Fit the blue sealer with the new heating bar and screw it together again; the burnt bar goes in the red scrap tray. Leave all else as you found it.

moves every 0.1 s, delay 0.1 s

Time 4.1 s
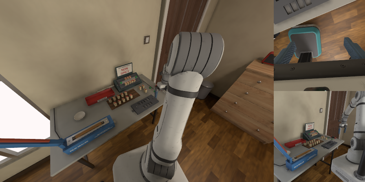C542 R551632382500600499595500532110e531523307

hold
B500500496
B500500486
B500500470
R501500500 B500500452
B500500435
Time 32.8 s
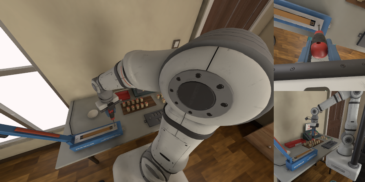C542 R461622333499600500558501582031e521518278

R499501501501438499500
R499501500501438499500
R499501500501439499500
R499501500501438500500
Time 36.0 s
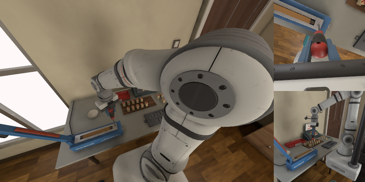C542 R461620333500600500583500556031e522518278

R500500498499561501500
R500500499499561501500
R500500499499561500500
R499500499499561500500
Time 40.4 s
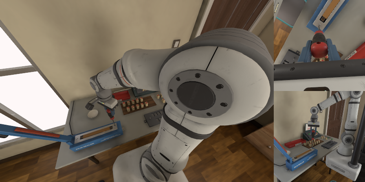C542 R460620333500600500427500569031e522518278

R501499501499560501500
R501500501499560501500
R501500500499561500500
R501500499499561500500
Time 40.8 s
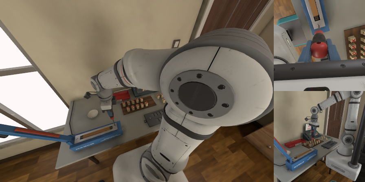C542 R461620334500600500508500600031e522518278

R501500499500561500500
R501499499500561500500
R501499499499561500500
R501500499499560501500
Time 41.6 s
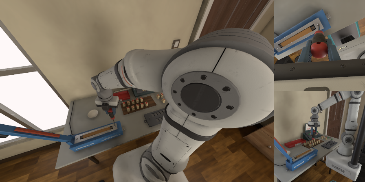C542 R461620333500600500595500470031e522518278

R499499499500561500500
R499500499500561500500
R499502499499557501500
R500504499500536501500
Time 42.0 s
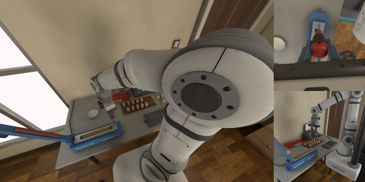C542 R461620332500600500538500407031e522518278

R500505500500509500500
R500504500500477500500
R501502501500453499500
R501501501500441499500
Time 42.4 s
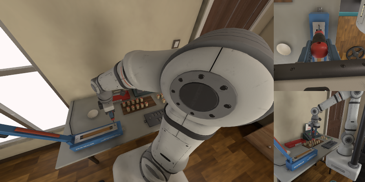C542 R461621332499600500558501419031e522518278

R501501501501439499500
R501501501501438499500
R501501501501438499500
R501501502501438499500
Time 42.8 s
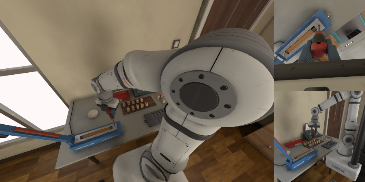C542 R461621333499600500600501495031e522518278

R501501502501438499500
R500501502501439499500
R499501501501439499500
R499501501501438499500
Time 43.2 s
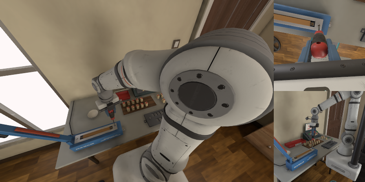C542 R461621333499600500567501574031e522518278

R499501501501438499500
R499501501501438499500
R499501500501438499500
R499501500501438500500
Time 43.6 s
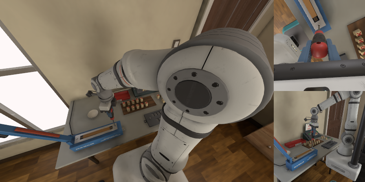C542 R461621333500600500483500599031e521518279

R499501500501438500500
R499501499501438500500
R499501499501438500500
R500501499501439500500
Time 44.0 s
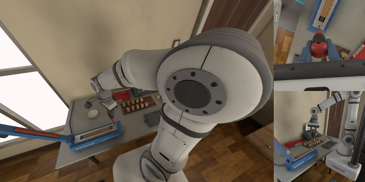C542 R460621333500600500412500548031e521518279

R500501499501439500500
R500501499501438500500
R500501499501442500500
R500501499501463500500
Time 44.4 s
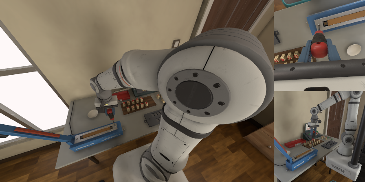C542 R460621333500600500407500464031e521518279

R500502500500486500500
R500502500500497500500
hold
R500501500
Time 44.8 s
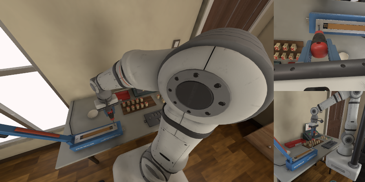C542 R460621333500600500412500453031e521518279

R500498500
R500494500500504500500
R500494500500524500500
R500497501500547500500
R500500502499558500500
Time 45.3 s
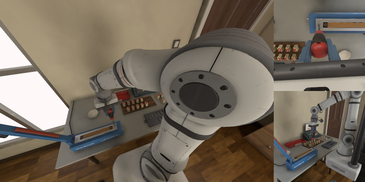C542 R460619333500600500403500475031e522518278

R500500502499561500500
R500499501500561500500
R501499501500561500500
R501500501500560501500
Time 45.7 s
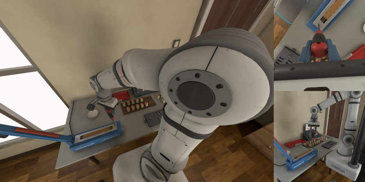C542 R460619333500600500420500560031e522518278

R501500501499560501500
R501499500499561500500
R501500500499561500500
R501500499500561500500
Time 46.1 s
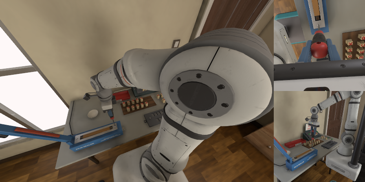C542 R461619334500600500497500600031e522518278

R502500499500561500500
R501499499499561500500
R501500499499561501500
R501500499499561501500
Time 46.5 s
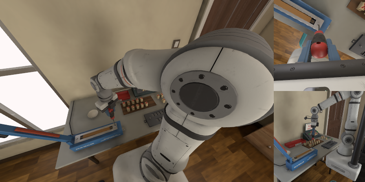C542 R461619333500600500576500565031e522518278

R501499499500560500500
R500499499499560500500
R499500499499561500500
R500500499500561500500
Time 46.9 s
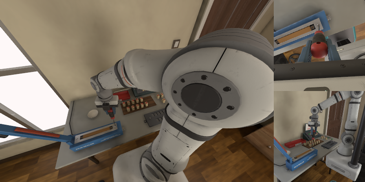C542 R461619333500600500598500481031e522518278

R500500499500561500500
R499500499500561501500
R499502499500557501500
R499504499500536500500
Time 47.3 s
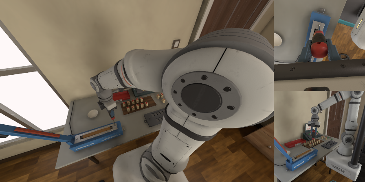C542 R461620332500600500547500412031e523518277

R500505500500509500500
R501504500500477500500
R502502500500453499500
R501501501501441499500
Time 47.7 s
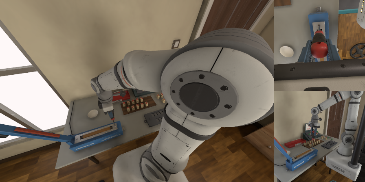C542 R461621332499600500549501413031e522518278

R501501501500438499500
R501501502500438499500
R501501501501439499500
R500501501501439499500
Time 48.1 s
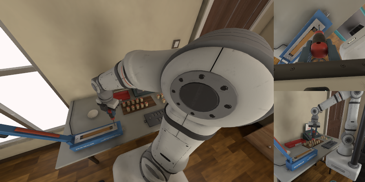C542 R461621333499600500599501483031e522518278

R500501501501438499500
R500501502501438499500
R500501501501438499500
R499501501501438499500
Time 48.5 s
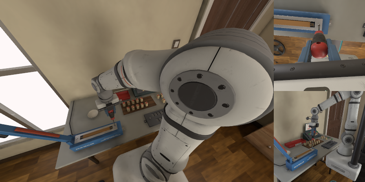C542 R461621333499600500575501567031e522518278

R499501501501438499500
R499501501501439499500
R499501500501439500500
R499501500501438500500
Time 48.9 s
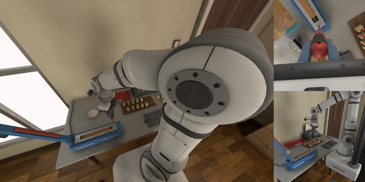C542 R461621334500600500495500600031e521518279

R499501500501438500500
R499501499501438499500
R499501499501439499500
R500501499501439500500
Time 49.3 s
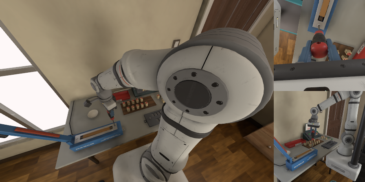C542 R460621333500600500418500558031e521518279

R500501499501438500500
R500501499501438500500
R500501499501442500500
R501501499500463500500
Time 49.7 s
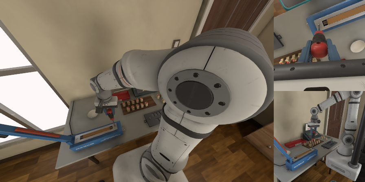C542 R460621333500600500404500473031e521518279

R500501500500486500500
R500501500
hold
R500500500
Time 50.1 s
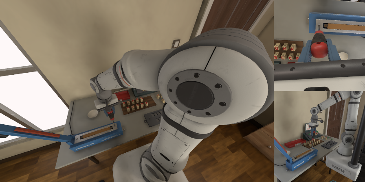C542 R460621333500600500412500452031e521518278

R500497500
R500492499500501500500
R497486498500507500500
R493484497500516500500
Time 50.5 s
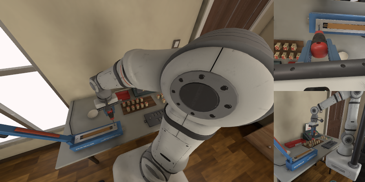C542 R460618332500600500410500456031e522518277

R486489495500531500500
R480496493499544500500
R477499491499550500500
R476500491499553500500
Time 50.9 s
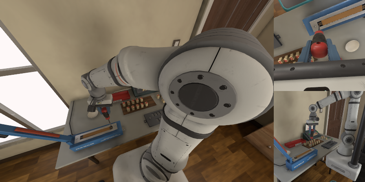C542 R452615330500600500401500512031e520518279

R476500491500554501500
R476500491500554501500
R476499491499553500500
R476500490499554500500
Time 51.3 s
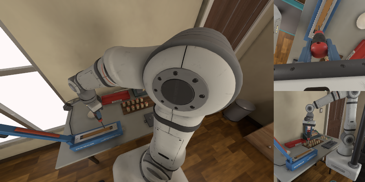C542 R442615326500600500439500579031e514518282

R476500491499554501500
R476499491499554501500
R476499491499554501500
R476500491499554500500
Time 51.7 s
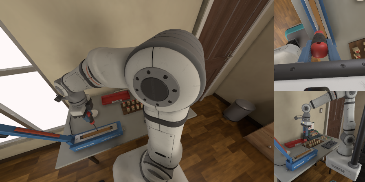C542 R431615322500600500514500599031e508519284

R477500491499553500500
R477499491500553500500
R476499490500554500500
R476499490499554501500
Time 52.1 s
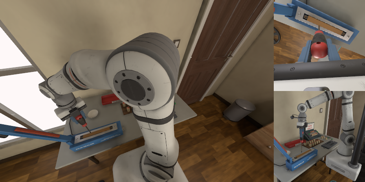C542 R421615318501600501580499560031e501521286

R476500491499554501500
R476500491499554501500
R476500491500554500500
R477499491499553500500
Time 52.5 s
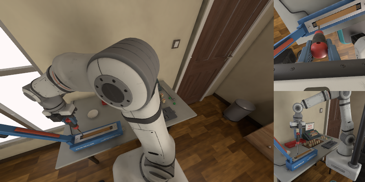C542 R411615314500600500599500484031e493523287

R478499492499551500500
R479501492500546501500
R486510494500532500500
R494517497500517500500
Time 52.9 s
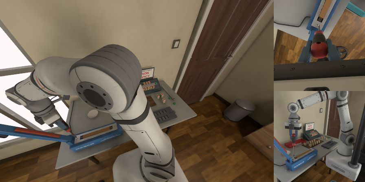C542 R403617311500600500570500428031e486525287

R498514500
hold
hold
hold
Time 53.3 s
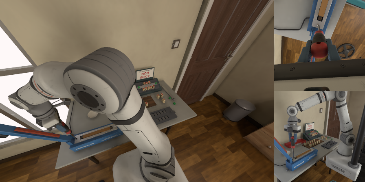C542 R402620311500600500566500425031e485526288

R499499501
R499500502
R499504502
R500508501500496500500
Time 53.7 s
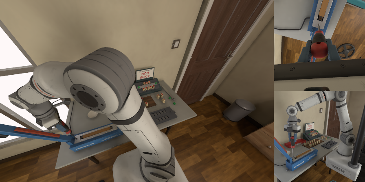C542 R401621312500600500566500425031e484526288

R500506501500476500500
R501502501500453500500
R501502501500441500500
R500502501501439500500
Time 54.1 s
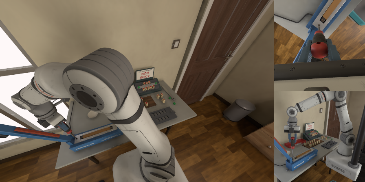C542 R402622312500600500596500472031e484526288

R500502501501439500500
R500502501501439500500
R499502502500439500500
R499501502501439500500
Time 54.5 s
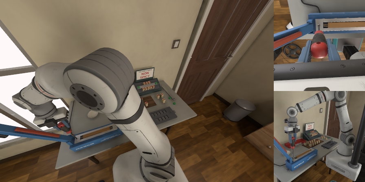C542 R402622313500600500582500558031e484527288

R499501501501439500500
R499501501501439500500
R499501501501439500500
R498501500501439500500
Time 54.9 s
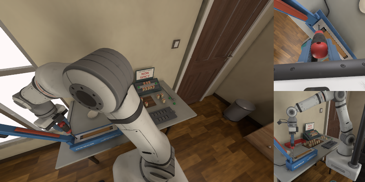C542 R401622313500600500505500600031e483527289

R498501500501439500500
R499501500501439500500
R499501499501439501500
R499501499501439501500
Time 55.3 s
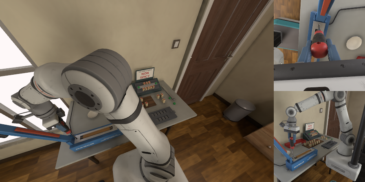C542 R401622313500600500425500566031e483527289

R499501499501439500500
R499501499500439500500
R500501499500439501500
R500501498500439501500
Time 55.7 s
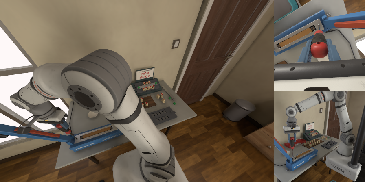C542 R400622312500600500401500483031e483527288

R500501498501439500500
R500501498500443500500
R500501499500464500500
hold
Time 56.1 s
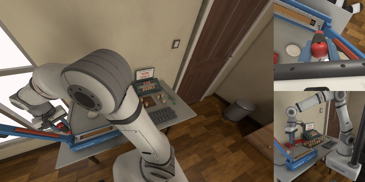C542 R401622312501600500440501420031e483527288

R500501500500498501500
hold
R500501500
hold
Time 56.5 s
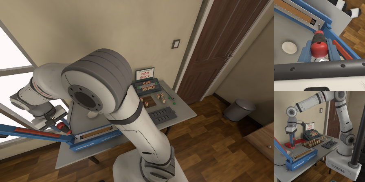C542 R401622312500600500441500419031e483527288

R500497500
R500494500500504500500
R500494500499525500500
R500497501499548500500
R499499501500559500500
